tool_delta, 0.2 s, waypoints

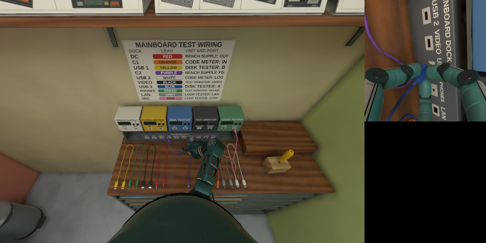R 54 760 470, -27 60 76, 57 -54 62, 12, tips 0 -16 152, 9 5 150, -15 9 152. Base. Head 0 50. Camera 837, 0 77 64, 100 0 0

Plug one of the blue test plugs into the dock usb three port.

R494502507487487527488t500505498i500500499m505497497 B500500500 E500499
